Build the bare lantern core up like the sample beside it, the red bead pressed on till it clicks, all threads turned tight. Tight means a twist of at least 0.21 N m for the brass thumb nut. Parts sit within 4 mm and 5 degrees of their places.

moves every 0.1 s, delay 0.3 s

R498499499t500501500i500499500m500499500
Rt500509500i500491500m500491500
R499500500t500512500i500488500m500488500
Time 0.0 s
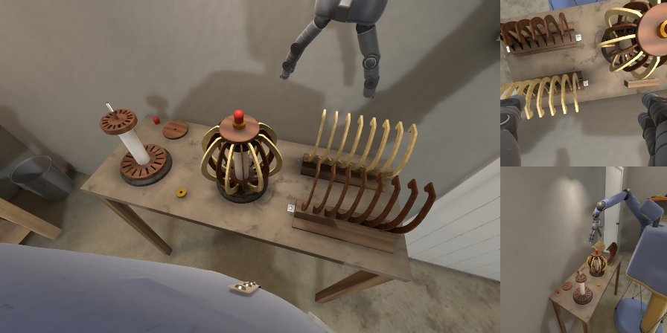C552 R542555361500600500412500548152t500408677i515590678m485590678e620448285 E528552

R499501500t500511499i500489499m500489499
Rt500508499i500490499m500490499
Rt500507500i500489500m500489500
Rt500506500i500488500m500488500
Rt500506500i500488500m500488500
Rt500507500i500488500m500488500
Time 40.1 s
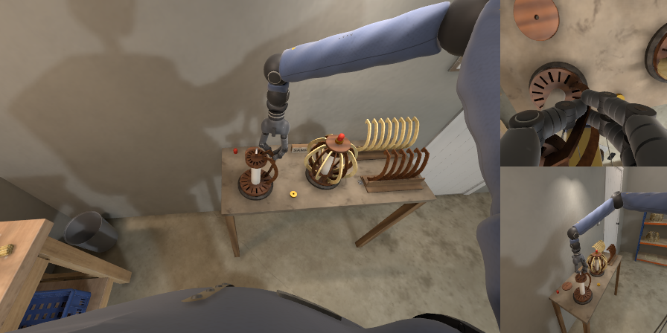C553 R525666400501598483597495478000t500492675i515506675m485512678e604530361 E508553

R499499498t500498501i500501501
Rt500497501i500504502m500500501
Rt500496501i500505502
R503497501t500496501i500505502m500501501
R510494504t500497501
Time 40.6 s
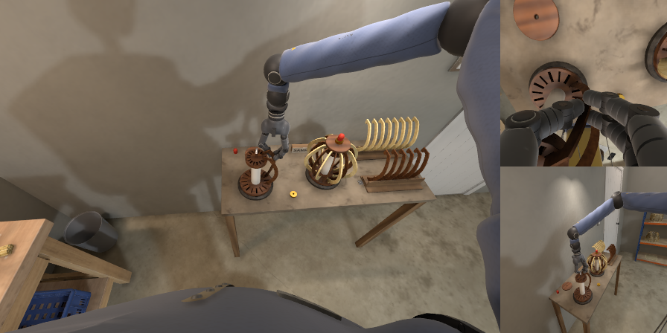C553 R525667400501599483597495478000t500489675i515508675m485513677e604530361 E508553

R517492507
R522490509
R524489506500502500500
R526488496500506500500
R530486483500511500500e536492483
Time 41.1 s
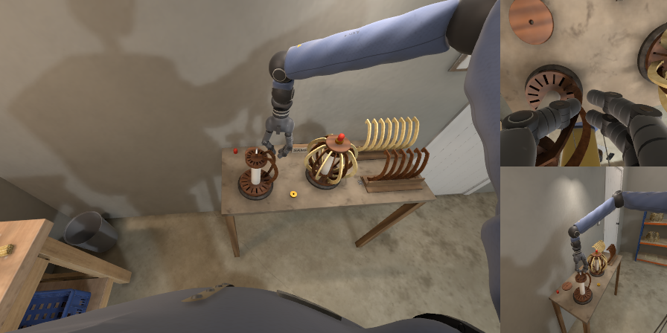C553 R530665402501599483597495478007t500485676i515514678m485514678e606529360 E508553

R536483470500515500500
R542482462500519500500
R546483459499521500500
R549484461499522500500
R551485464499522500500e559499453
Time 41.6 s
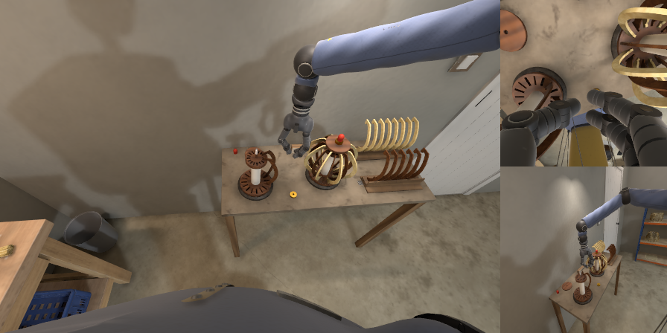C553 R547658395498599483592496461007t500484676i515514678m485514678e623525352 E508553

R553488468499523500500e557500449
R556490473498523500500e554504447
R560493478498523500500t500499500i500502500m500501500e549506446
R562496484499523500500e545506445
R563500488499523500500m500501500e539509447
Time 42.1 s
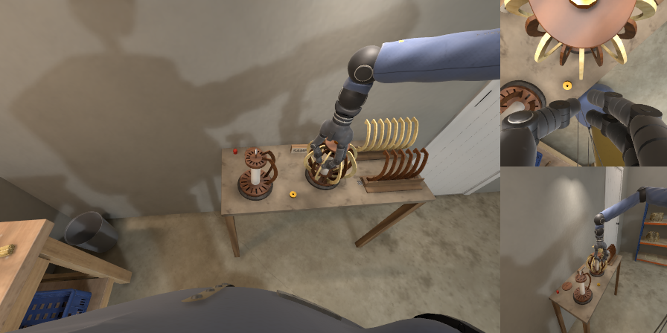C553 R573652377490599486569496428007t500484676i515514678m485514678e654524328 E508553

R563503492499523500500e533510450
R563504496499522500500
R563505498499522500500
R563506499499522499500t500499500i500501500m500501500
R563507500500522499500e518510463
